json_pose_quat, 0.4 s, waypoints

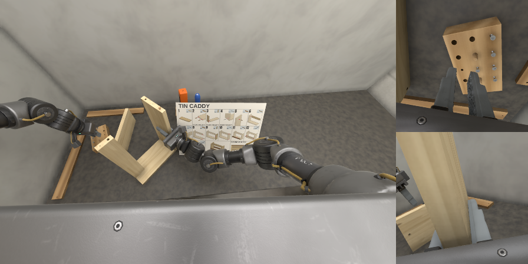R 511 164 182, 64 77 -1, 77 -64 -1, 18. L 524 521 109, 25 0 -97, 1 100 0, 17. Base. Camera 119 -2 764, 53 -2 -85, -3 -100 0
{"right": {"position": [0.511, 0.164, 0.182], "rotation": [0.301, -0.643, -0.299, -0.638], "gripper": 0.018}, "left": {"position": [0.524, 0.521, 0.109], "rotation": [0.128, 0.004, 0.992, 0.001], "gripper": 0.017}, "base": [0.000, 0.000, 0.000]}

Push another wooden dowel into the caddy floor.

{"right": {"position": [0.511, 0.165, 0.182], "rotation": [0.305, -0.641, -0.295, -0.640], "gripper": 0.000}, "left": {"position": [0.527, 0.540, 0.090], "rotation": [0.129, -0.042, 0.991, 0.006]}, "base": [0.000, 0.000, -0.001]}
